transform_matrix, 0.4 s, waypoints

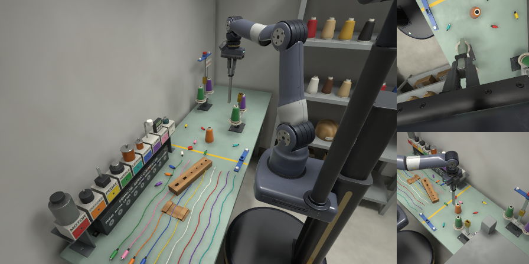R 416 -304 444, 0 1 -100, 100 -8 0, 12. Base. Camera 125 785 830, 34 -75 -57, -92 -40 -2
matrix: 0.078 0.997 0.004 0.416 0.997 -0.078 0.008 -0.304 0.008 0.003 -1.000 0.444; gripper: 0.012
base: 0.000 0.000 0.000

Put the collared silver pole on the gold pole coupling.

matrix: 0.017 1.000 0.007 0.393 1.000 -0.017 -0.001 -0.422 -0.001 0.007 -1.000 0.458; gripper: 0.000
